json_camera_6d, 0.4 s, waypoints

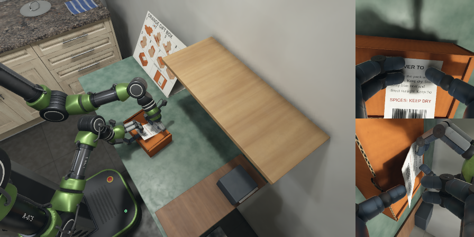R -167 62 924, 80 -6 60, 36 -75 -56, 19, tips 0 -19 131, 12 16 131, -12 16 131. L -103 35 979, 5 53 85, 66 62 -42, 26, tips 0 22 129, 12 -21 131, -12 -20 130. Base. Camera 925, 1 -53 -85
{"right": {"position": [-0.167, 0.062, 0.924], "rotation": [-0.483, -0.663, 0.572, 0.363, -0.746, -0.559], "gripper": 0.019, "thumb": [0.000, -0.019, 0.131], "index": [0.012, 0.016, 0.131], "middle": [-0.012, 0.016, 0.131]}, "left": {"position": [-0.103, 0.035, 0.979], "rotation": [0.745, -0.587, 0.316, 0.665, 0.616, -0.423], "gripper": 0.026, "thumb": [0.000, 0.022, 0.129], "index": [0.012, -0.021, 0.131], "middle": [-0.012, -0.020, 0.130]}, "base": [0.000, 0.000, 0.000]}

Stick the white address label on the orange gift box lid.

{"right": {"position": [-0.181, 0.074, 0.918], "rotation": [-0.483, -0.663, 0.572, 0.365, -0.746, -0.557], "gripper": 0.016, "thumb": [0.000, -0.017, 0.128], "index": [0.012, 0.016, 0.131], "middle": [-0.012, 0.016, 0.131]}, "left": {"position": [-0.104, 0.038, 0.984], "rotation": [0.745, -0.593, 0.305, 0.664, 0.617, -0.423], "gripper": 0.032, "thumb": [0.000, 0.025, 0.131], "index": [0.012, -0.023, 0.132], "middle": [-0.012, -0.024, 0.133]}, "base": [0.000, 0.000, 0.000]}
